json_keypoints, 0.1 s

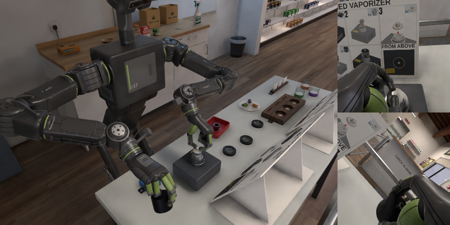R 541 -298 168, 44 -13 -89, 89 18 42, 46, tips 15 15 124, 24 75 126, 7 77 126, -10 43 56, -22 42 51. L 457 -41 126, 17 -47 -87, -94 -33 0, 1, tips 18 -35 106, 19 -57 108, 6 -45 63, -10 -42 56, -22 -42 51. Base. Camera 871 -567 734, -61 57 -55, 70 72 -3
{"right": {"points": [488.6, -283.2, 274.4, 512.1, -304.3, 154.1, 570.6, -292.4, 181.4], "thumb": [15.0, 15.2, 124.2], "index": [23.6, 74.9, 125.6], "middle": [7.1, 76.8, 125.8], "ring": [-10.1, 42.8, 55.7], "little": [-21.9, 41.9, 50.9]}, "left": {"points": [436.9, 14.8, 230.1, 447.2, -44.9, 125.9, 467.1, -37.8, 126.0], "thumb": [17.7, -35.0, 106.4], "index": [19.3, -56.8, 108.0], "middle": [6.4, -45.3, 62.8], "ring": [-9.9, -42.2, 56.3], "little": [-21.7, -41.6, 51.3]}, "base": [0.0, 0.0, 0.000]}

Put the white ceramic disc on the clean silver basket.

{"right": {"points": [488.4, -282.7, 274.8, 518.7, -302.5, 157.6, 563.7, -293.3, 178.6], "thumb": [17.3, 43.1, 118.2], "index": [22.3, 63.8, 123.6], "middle": [6.7, 61.9, 121.7], "ring": [-10.2, 42.6, 55.8], "little": [-21.5, 41.9, 50.9]}, "left": {"points": [436.7, 14.6, 226.0, 447.5, -44.9, 121.8, 466.4, -38.2, 121.9], "thumb": [18.6, -42.6, 102.8], "index": [20.4, -48.8, 103.1], "middle": [6.4, -45.0, 62.6], "ring": [-10.4, -41.7, 56.7], "little": [-21.2, -41.2, 51.6]}, "base": [0.1, -0.1, 0.000]}
